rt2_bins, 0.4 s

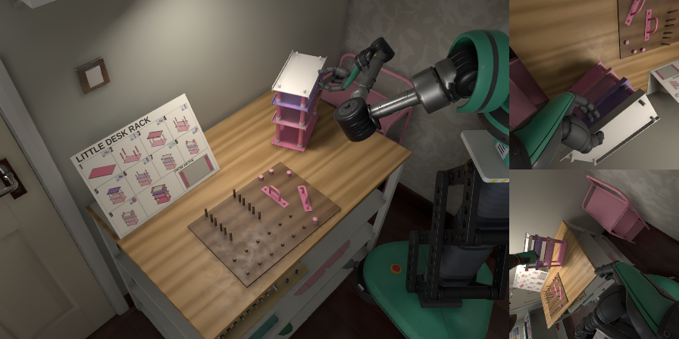R 306 -51 255, -49 86 -13, 64 26 -72, 96, tips 15 -12 123, 21 106 124, 4 106 125, -13 107 122, -28 104 102. L 393 499 264, 36 92 -16, 14 11 98, 25, tips 15 -27 124, 23 -67 125, 6 -67 125, -10 -40 66, -21 -39 59. Base. Camera -848 728 1152, 68 0 -74, 0 -100 -1

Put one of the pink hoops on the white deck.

0 128 128 128 128 128 128 0 128 128 128 128 128 128 128 128 128 128 128 128 128 128 128 126 123 128 128 128 128 186 128 128 128 128 128 128 128 128 128 128 128 128 128 128 128 128 128 128
